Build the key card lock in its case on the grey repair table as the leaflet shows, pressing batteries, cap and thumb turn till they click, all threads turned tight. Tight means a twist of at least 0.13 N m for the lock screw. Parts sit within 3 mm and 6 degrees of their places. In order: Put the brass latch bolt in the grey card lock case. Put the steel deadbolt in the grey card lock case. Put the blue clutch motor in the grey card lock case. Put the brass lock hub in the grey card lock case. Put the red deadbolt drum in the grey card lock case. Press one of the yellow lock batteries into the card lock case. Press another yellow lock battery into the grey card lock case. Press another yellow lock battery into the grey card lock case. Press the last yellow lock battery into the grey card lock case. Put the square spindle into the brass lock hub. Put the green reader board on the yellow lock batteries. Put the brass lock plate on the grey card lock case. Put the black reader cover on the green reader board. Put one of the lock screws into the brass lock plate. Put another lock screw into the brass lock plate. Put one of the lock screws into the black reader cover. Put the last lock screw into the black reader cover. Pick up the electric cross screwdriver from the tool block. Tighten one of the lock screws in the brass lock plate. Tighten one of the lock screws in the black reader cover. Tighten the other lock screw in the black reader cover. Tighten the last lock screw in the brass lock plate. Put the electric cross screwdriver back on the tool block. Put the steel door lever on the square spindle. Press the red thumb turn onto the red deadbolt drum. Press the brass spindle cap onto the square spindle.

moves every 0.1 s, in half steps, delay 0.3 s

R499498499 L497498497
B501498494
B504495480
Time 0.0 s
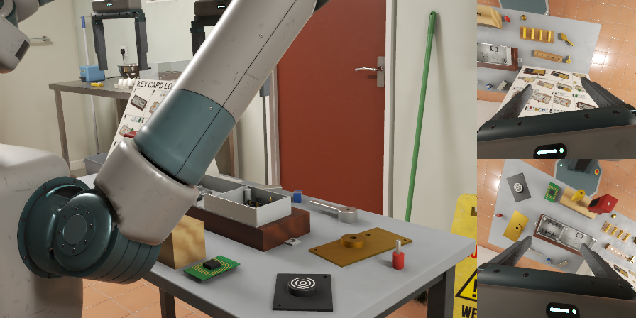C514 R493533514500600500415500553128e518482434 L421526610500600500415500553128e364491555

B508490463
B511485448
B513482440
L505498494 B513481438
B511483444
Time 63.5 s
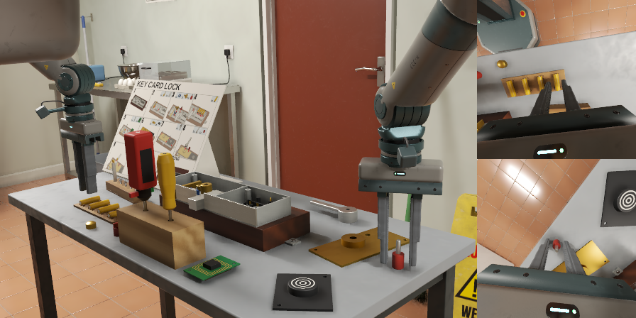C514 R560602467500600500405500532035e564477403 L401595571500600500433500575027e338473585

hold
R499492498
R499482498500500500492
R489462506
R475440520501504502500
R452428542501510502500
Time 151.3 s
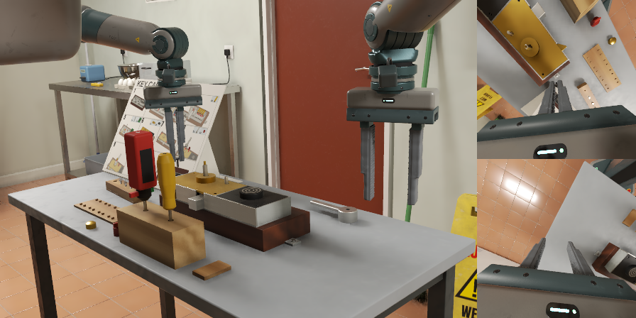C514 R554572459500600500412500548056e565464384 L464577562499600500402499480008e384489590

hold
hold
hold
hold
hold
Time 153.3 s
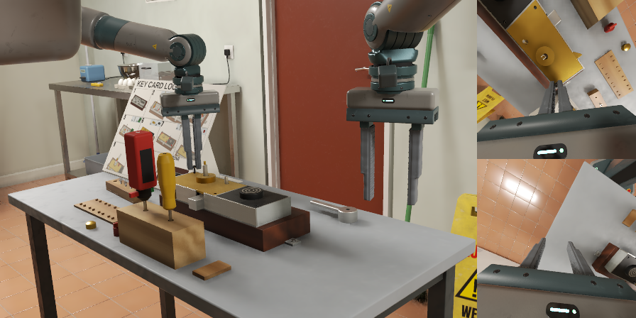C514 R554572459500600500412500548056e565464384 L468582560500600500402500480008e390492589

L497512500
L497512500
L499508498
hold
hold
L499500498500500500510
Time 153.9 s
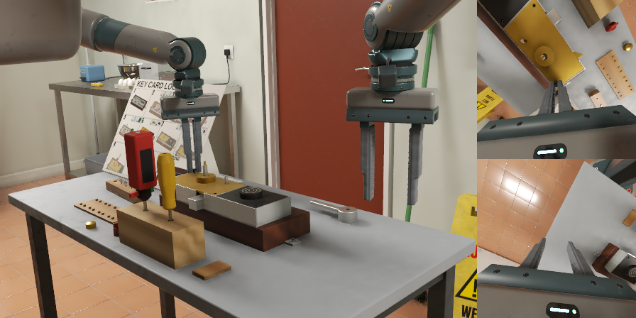C514 R554572459500600500412500548056e565464384 L467583560500600500402500480008e390493588

L499500498500500500506
hold
hold
L497496500
L497482500
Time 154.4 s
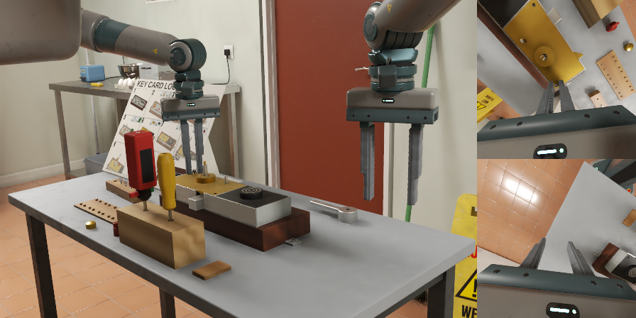C514 R554572459500600500412500548056e565464384 L468584560500600500402500480014e390493588

L494468502
L479458509
L457460523
L424472540
L397488554500500500509
L380504562
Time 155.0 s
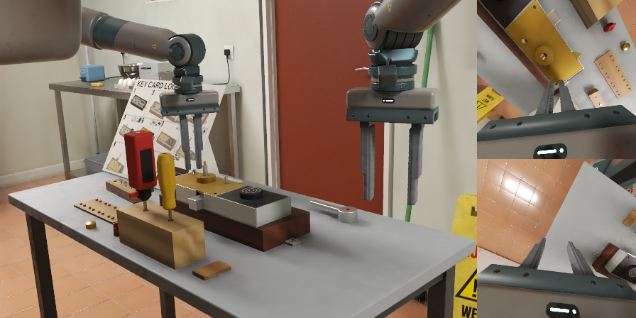C514 R554572459500600500412500548056e565464384 L466579561500600500402500480014e387490590

L374516568
L374528568e383474493
L379536567e392476488
L389546558e408482486
L406552549
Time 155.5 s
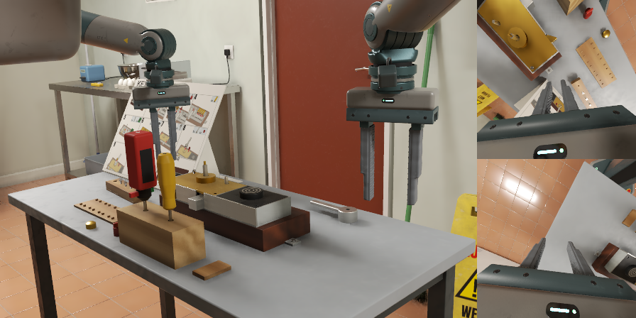C514 R554571459500600500412500548056e565464384 L445578573500600500402500480023e363485590

L433550535
L458542522
L481526508
hold
hold
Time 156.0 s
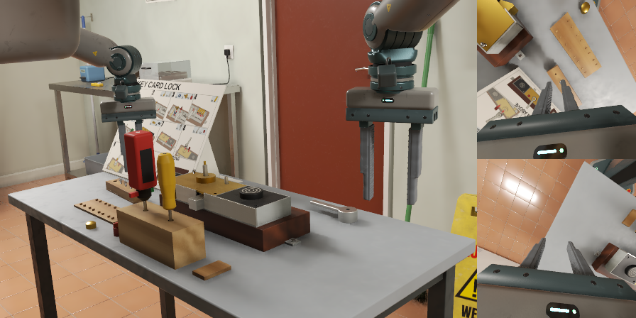C514 R554571459501600500412500548056e565464384 L426589583500600500402500480023e349483588

hold
hold
hold
L499512498
L499526498
L499534498
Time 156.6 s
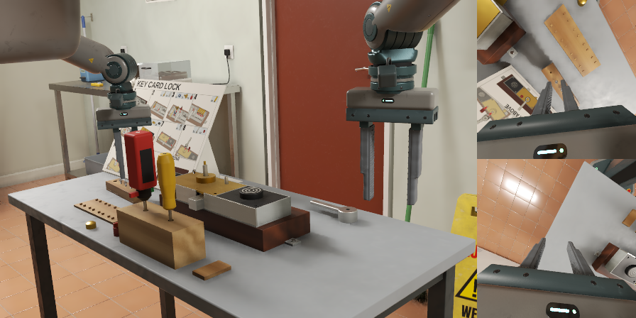C514 R554571459500600500412500548056e565464384 L425591584500600500402500480023e349484587

L499532498
L500522497
hold
hold
hold
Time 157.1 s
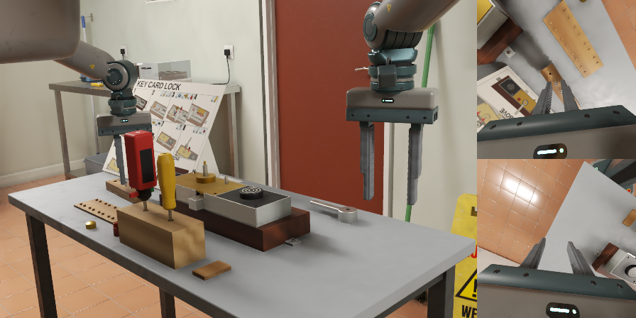C514 R554571459500600500412500548056e565464384 L425596584500600500402500480023e351487587

hold
L499498498500500500477
hold
hold
hold
L499488498
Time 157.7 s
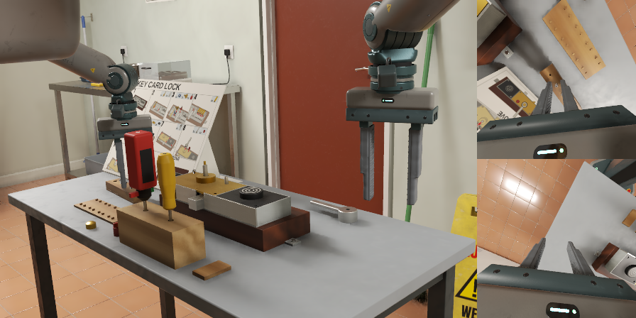C514 R554571459500600500412500548056e565464384 L425597584500600500402500480008e351487587

L499472498
L507454489
L521440472
L543434449
L563436425
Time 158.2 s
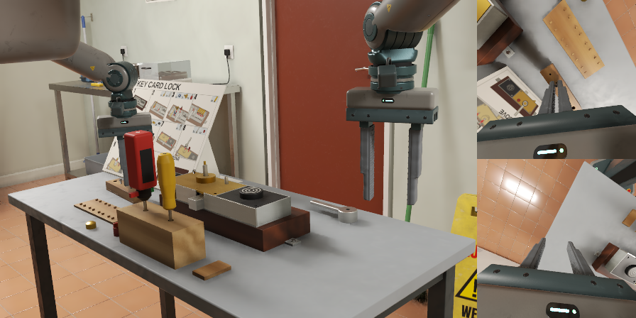C514 R554571459500600500412500548056e565464384 L425594584500600500402500480008e350486587

L577442408e575508516
L585450399e592516514
L590456392e605522511
L591462391e614526507
L590466389e622528500
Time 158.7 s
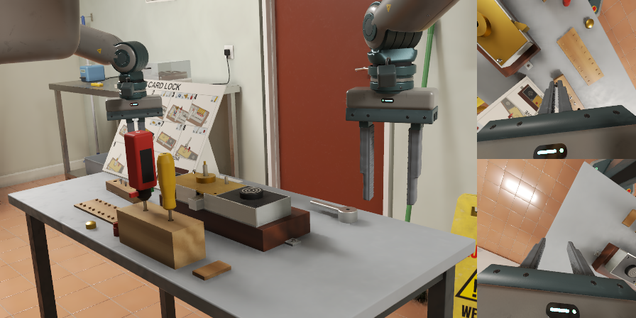C514 R554572459500600500412500548056e565464384 L439581568500600500402500480008e359486589

L593470390e630530494
L592476388e635530487
L594480388
L593484390
L594490388
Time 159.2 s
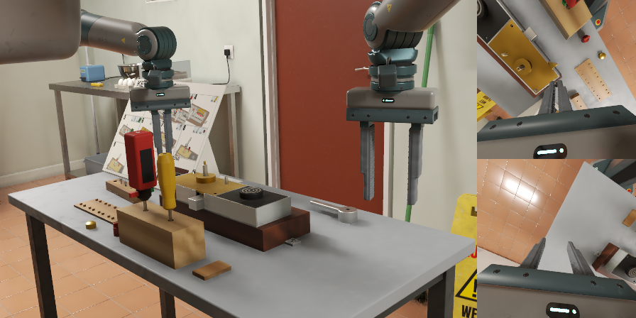C514 R554572459500600500412500548056e565464384 L458575546500600500402500480008e384491589

L590498392
L582508398
L565518418
L544524443
L523524468
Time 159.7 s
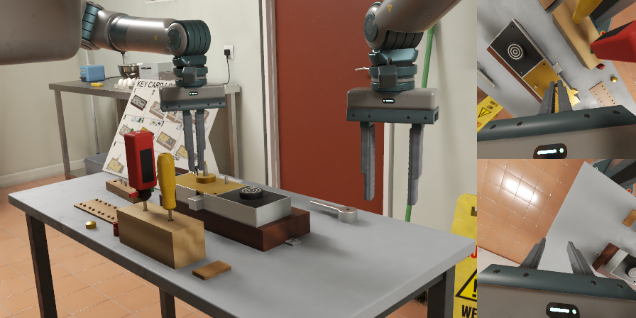C514 R554572459500600500412500548056e565464384 L475574526499600500402499480008e412498582

hold
hold
hold
hold
hold
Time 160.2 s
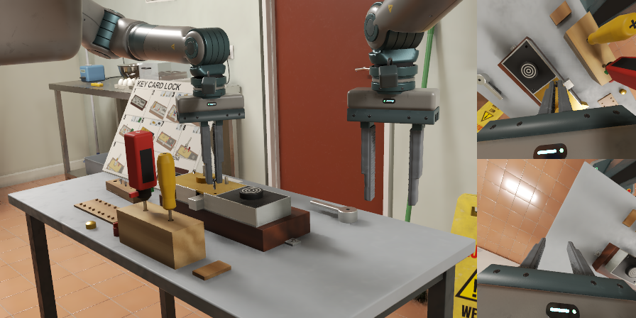C514 R554572459500600500412500548056e565464384 L481578519500600500402500480008e419502577

L499506498
L500512500
L497518500
L497518500
L497514500
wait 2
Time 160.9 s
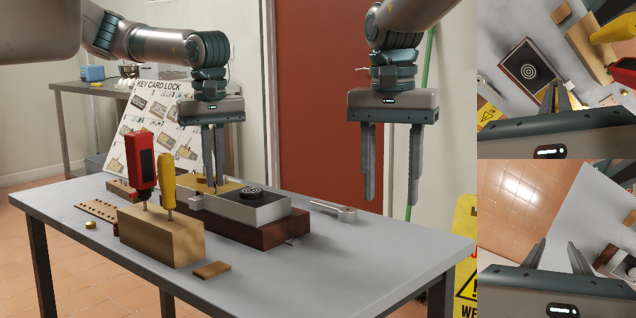C514 R554572458500600500412500548056e565464384 L481580519500600500402500480008e419504576

R497498500
hold
hold
L499498498
L497494497
hold
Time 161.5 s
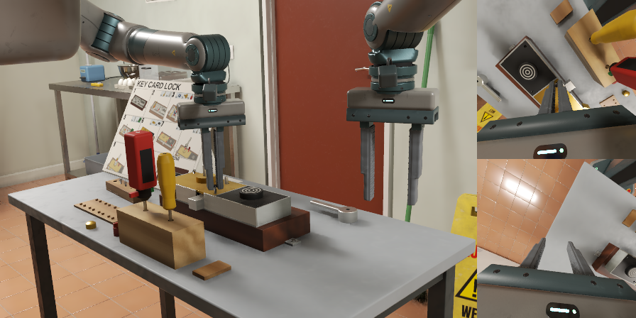C514 R554572458500600500412500548056e565464384 L481581519500600500402500480008e419504576

hold
L497500497
L497506497
hold
hold
hold
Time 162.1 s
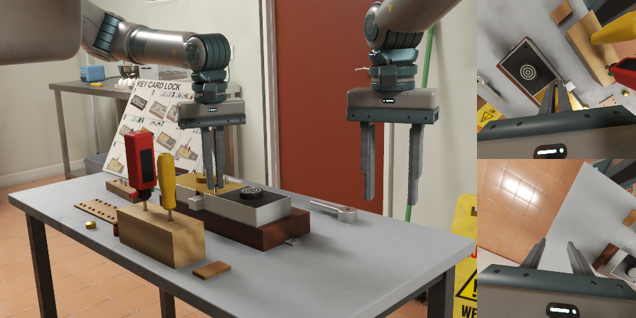C514 R554571458500600500412500548056e565464384 L481581519500600500402500480008e420504576

L498498501499500498500
L498494504
L499494506
hold
L497500503
L498506501
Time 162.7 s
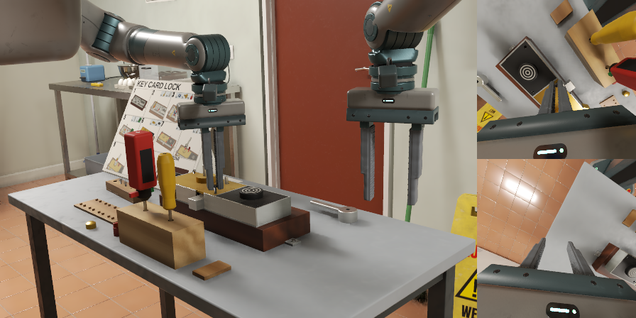C514 R554572458500600500412500548056e565464384 L482581519500600500402500480008e419504576

hold
L498506501
hold
hold
L497498497
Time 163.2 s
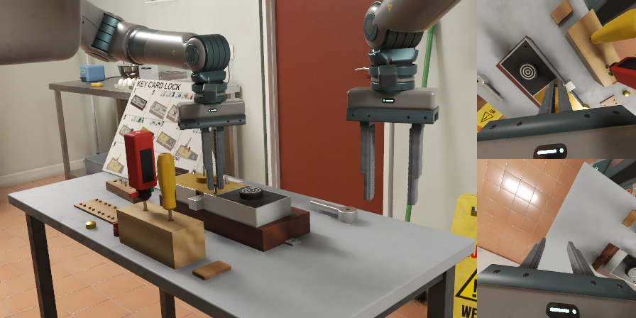C514 R554571458500600500412500548056e565464384 L482581519500600500402500480008e419504576

L498494494
L496494493
hold
L496500495
L497506497
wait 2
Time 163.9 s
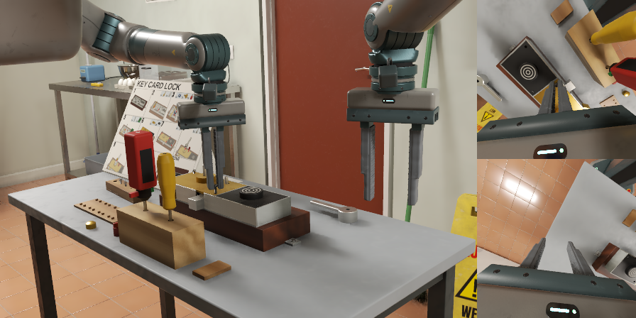C514 R554572459500600500412500548056e565464384 L481581519500600500402500480008e420504576

hold
L502498499
L503494500
hold
L503494500
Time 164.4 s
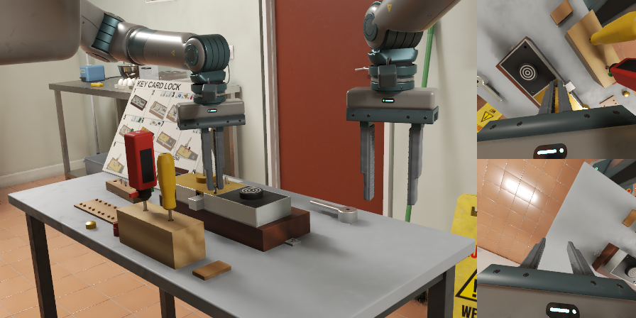C514 R554571458500600500412500548056e565464384 L481581519500600500402500480008e420504576

L502500499
L502504499
L502506499
hold
hold
L500498500
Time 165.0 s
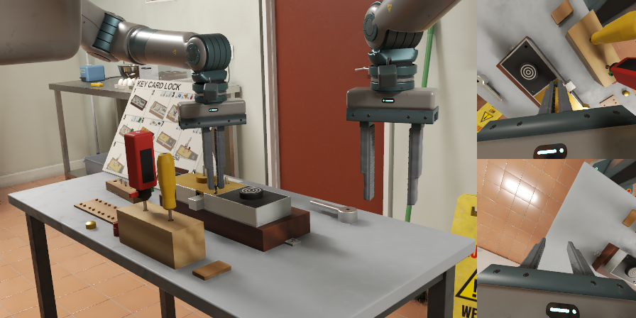C514 R554571458500600500412500548056e565464384 L482581519500600500402500480008e420504576

L500494503
hold
hold
L501500502
L501504502
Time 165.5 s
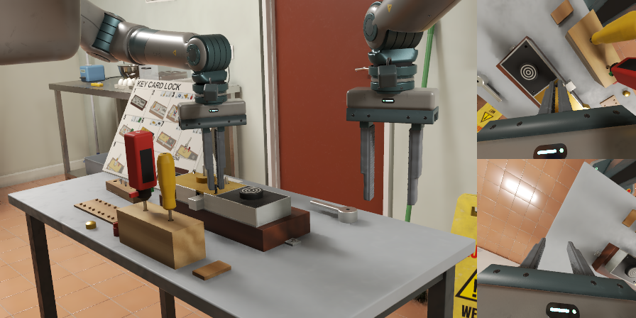C514 R554572458500600500412500548056e565464384 L482581519500600500402500480008e420504576

L501506502
hold
hold
L500498500
L499494496
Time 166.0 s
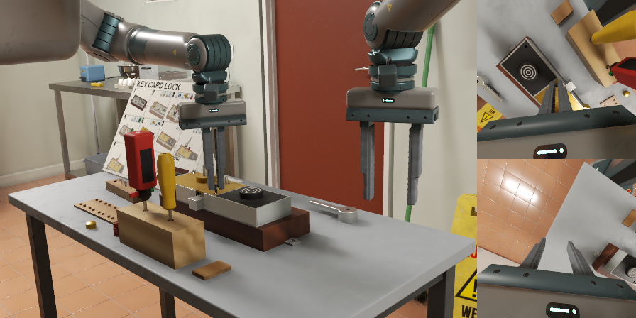C514 R554571458500600500412500548056e565464384 L482581519500600500402500480008e420504576

hold
hold
L499500496
L499504496
hold
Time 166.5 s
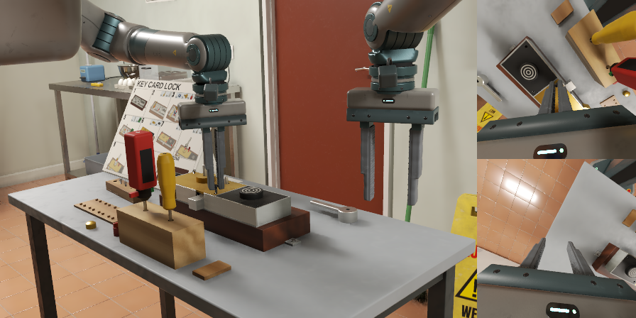C514 R554572459500600500412500548056e565464384 L482581519500600500402500480008e420504576

hold
L499504498
hold
hold
L494498499
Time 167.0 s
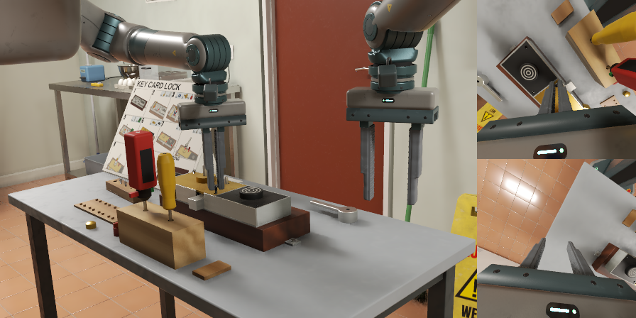C514 R554571458500600500412500548056e565464384 L482581519500600500402500480008e420504575

L493494501
L490494500
L493494501
L496500501
L496506501
hold
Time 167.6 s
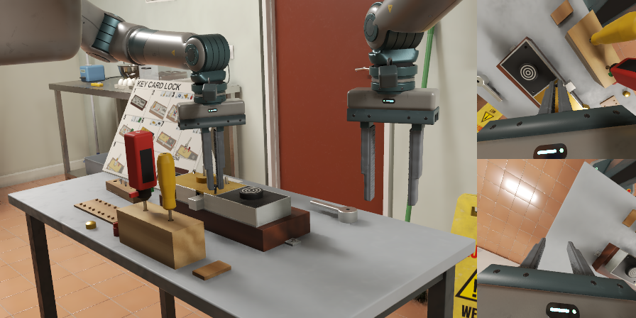C514 R554572458500600500412500548056e565464384 L481581518500600500402500480008e419504576

L497504500
hold
hold
hold
L497506500
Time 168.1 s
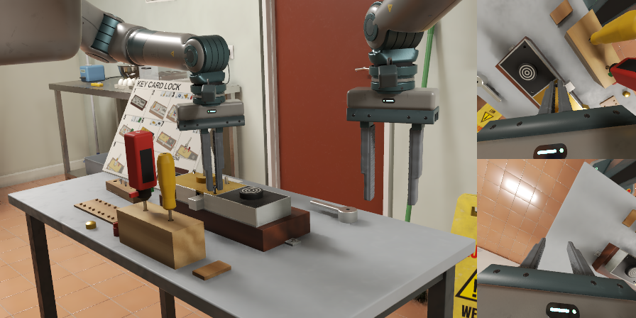C514 R554572458500600500412500548056e565464384 L481582519500600500402500480008e419504576

L497514500
hold
hold
L497502500
hold
hold
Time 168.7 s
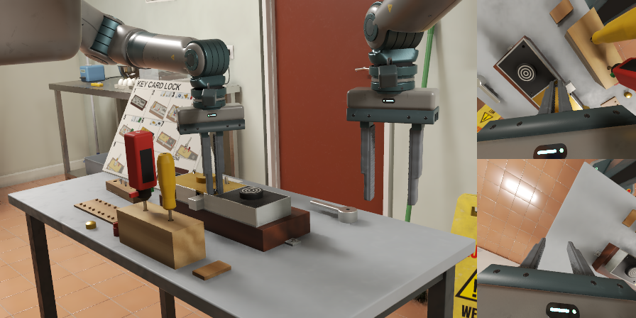C514 R554572458500600500412500548056e565464384 L481584519500600500402500480008e419505575

L497500500500500500510
L497500500500500500506
hold
hold
L497490500
L497474500
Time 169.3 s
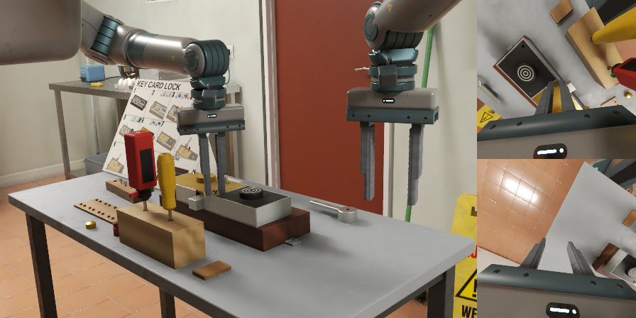C514 R554572458500600500412500548056e565464384 L481584519500600500402500480014e419505575

L491460508
L476450525
L457452548
L435462575
L419472593500500500509
L408484602e379454551
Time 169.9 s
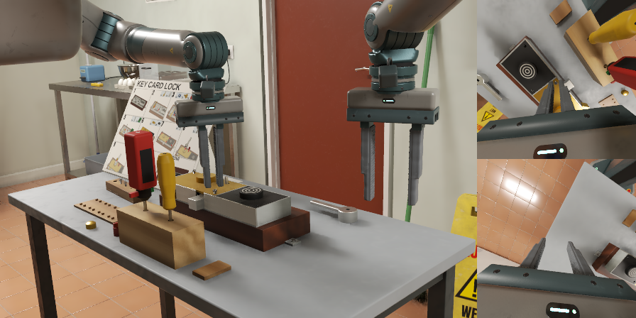C514 R554572458500600500412500548056e565464384 L478577522500600500402500480014e416501579

L403492606
L405500607
L406504609
L406508609
L405510607
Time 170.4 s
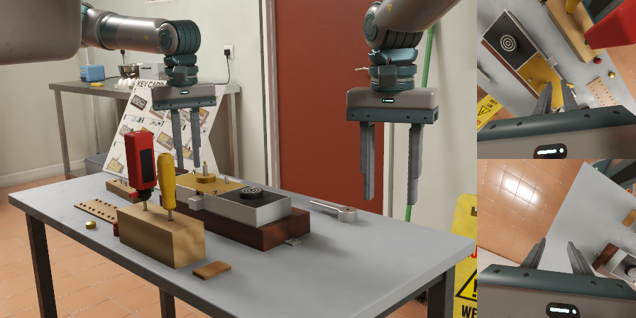C514 R554571459500600500412500548056e565464384 L461574542500600500402500480023e391493588

L405514607
L406518606
L408524605
L408528605e406468490
L409534604
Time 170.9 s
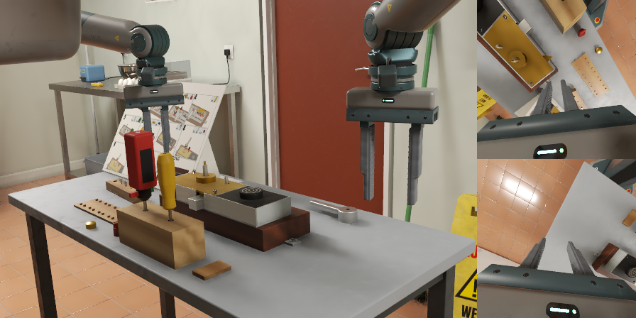C514 R554571459500600500412500548056e565464384 L443576564500600500402500480023e365486590

L414542597
L424550586
L440552568
L462546545
L478534523
